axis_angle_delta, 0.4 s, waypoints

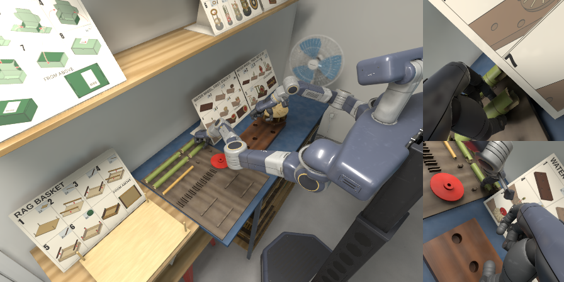R 532 -47 206, 0 0 -100, 71 70 0, 26, tips 16 19 107, 16 76 107, 7 43 74, -10 40 66, -21 39 59. L 739 202 29, 6 19 -98, -96 -25 -11, 11, tips 15 -29 124, 15 -66 125, 7 -44 68, -10 -40 60, -21 -40 54. Base. Camera -116 760 990, 59 -44 -67, -61 -79 -2

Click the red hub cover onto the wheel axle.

right position: 0.0 0.0 0.0; gripper: 2.6; thumb: 0.0 0.0 0.0; index: 0.0 0.0 0.1; middle: 0.0 0.0 0.0; ring: 0.0 0.0 0.0; little: 0.0 0.0 0.0
left position: -0.9 0.0 3.5; gripper: 0.0; thumb: 0.1 -1.1 -0.3; index: 0.2 1.1 -0.3; middle: 0.0 0.0 -0.5; ring: 0.0 -0.1 -0.3; little: 0.0 -0.1 -0.3
base: 0.0 0.0 0.0
